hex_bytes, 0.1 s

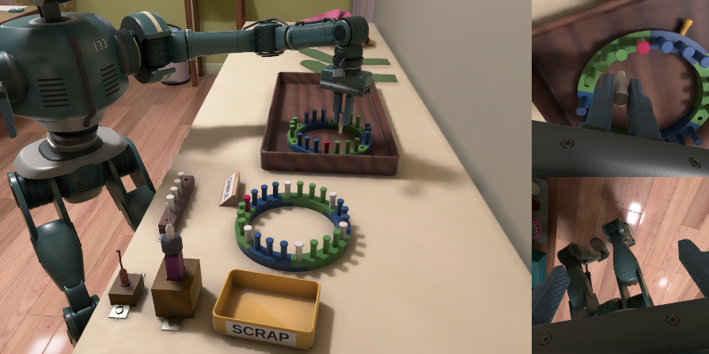R -502 326 679, 0 100 0, -91 0 -42, 110. L 185 435 998, -1 100 0, -82 -1 57, 14. Base. Camera 554, 0 52 86, 100 0 0

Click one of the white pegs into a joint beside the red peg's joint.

80080080080080080000074077E82980280085DFF3800800800
